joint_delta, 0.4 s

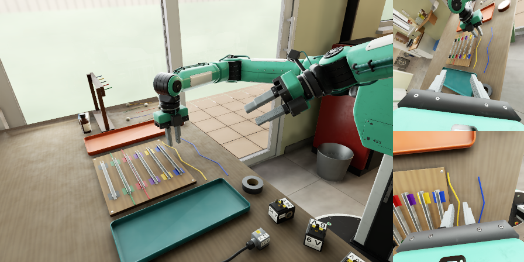R joints 78 76 -73 90 87 -95 -72, 551 -564 37, 0 0 -100, -100 7 0, 22. L joints 127 -2 -105 107 -124 46 34, 492 -258 219, 59 -61 -53, -69 -4 -72, 60. Torso joints 494. Camera 949 102 476, -53 -71 -46, -78 62 -5

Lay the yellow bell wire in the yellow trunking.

R478503495502496530483492
